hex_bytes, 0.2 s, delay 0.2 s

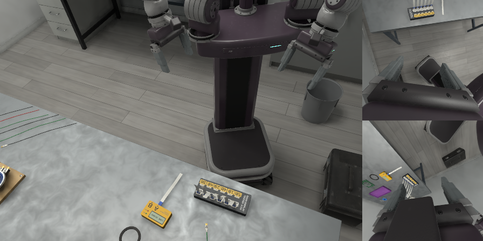R -68 532 707, 24 95 -18, 71 -4 70, 94. L 288 568 627, -35 92 -19, -66 -10 75, 94. Base. Camera 1685, -8 76 65, 99 10 0

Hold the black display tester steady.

7FB7FC8038008008000008027FA803800800800000AC89486F3
